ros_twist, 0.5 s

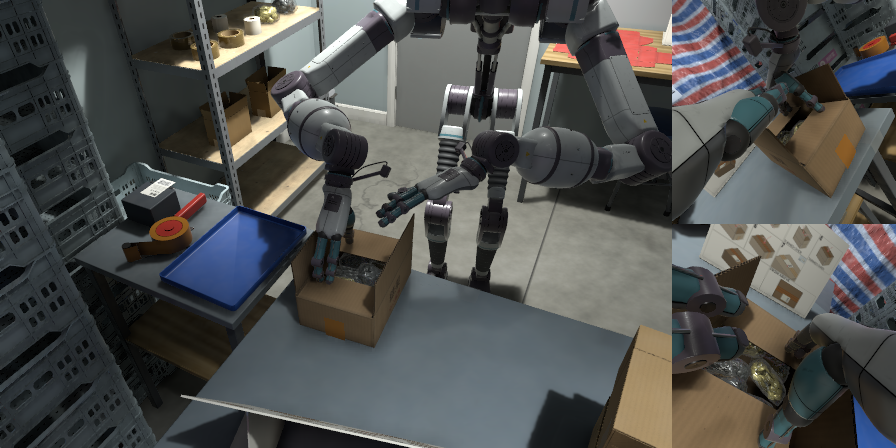R 832 -260 117, 1 0 -100, 100 -10 1, 119, tips 21 -14 152, 30 129 154, 6 130 155. L 722 -88 150, 30 -24 -92, -65 65 -39, 35, tips 73 -128 92, 37 -177 120, 7 -189 126. Base. Camera 1673 35 913, -74 -26 -62, -29 96 -5

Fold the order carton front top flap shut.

right_twist: {linear: {x: 0.000, y: 0.000, z: 0.000}, angular: {x: 0.00, y: 0.00, z: 0.00}}
right_gripper: {position: 0.119}
right_thumb: {thumb_x: 0.000, thumb_y: 0.000, thumb_z: 0.000}
right_index: {index_x: 0.000, index_y: 0.000, index_z: 0.000}
right_middle: {middle_x: -0.002, middle_y: 0.001, middle_z: 0.000}
left_twist: {linear: {x: 0.121, y: 0.063, z: -0.022}, angular: {x: -0.22, y: -0.09, z: -0.50}}
left_gripper: {position: 0.035}
left_thumb: {thumb_x: 0.000, thumb_y: 0.000, thumb_z: 0.000}
left_index: {index_x: 0.000, index_y: 0.000, index_z: 0.000}
left_middle: {middle_x: 0.000, middle_y: 0.000, middle_z: 0.000}
cmd_vel: {linear: {x: 0.000, y: 0.000}, angular: {z: 0.000}}
